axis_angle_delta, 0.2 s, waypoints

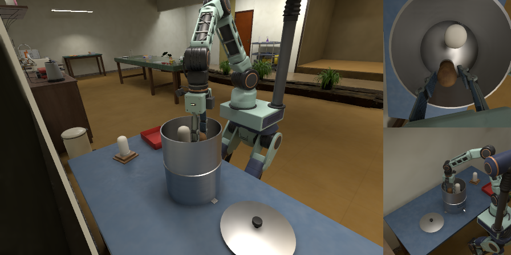R 471 146 248, -1 0 -100, -88 -47 1, 62. Base. Camera 867 608 593, -55 -71 -43, -78 63 -4

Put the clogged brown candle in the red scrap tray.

rotation: 0.00 0.00 -1.00 30.5
base: 0.0 0.0 0.0
